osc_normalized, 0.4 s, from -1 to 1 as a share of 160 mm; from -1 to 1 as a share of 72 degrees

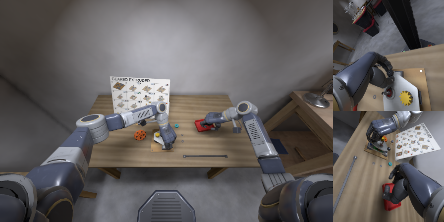R 480 -251 126, 0 0 -100, 34 94 0, 11, tips 18 28 106, 17 66 107, 6 43 74, -10 40 66, -22 39 59. L 411 1 68, 0 0 -100, 88 48 0, 21, tips 15 -27 124, 24 -63 125, 6 -63 126, -10 -40 66, -21 -39 59. Base. Head 0 50. Camera 111 -1 734, 64 0 -77, 0 -100 0

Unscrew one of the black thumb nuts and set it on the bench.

[0.001, -0.002, -0.001, 0.000, 0.000, 0.000, 0.77, 0.000, 0.000, 0.000, 0.000, 0.000, 0.000, 0.000, 0.000, 0.000, 0.000, 0.000, 0.000, 0.000, 0.000, 0.000, 0.000, -0.010, 0.003, 0.002, -0.005, 0.208, 0.64, -0.001, -0.034, -0.006, -0.005, 0.006, -0.004, 0.000, 0.001, -0.005, 0.000, 0.000, -0.007, 0.000, 0.000, 0.000, 0.000, 0.000, 0.000, 0.000, 0.000]
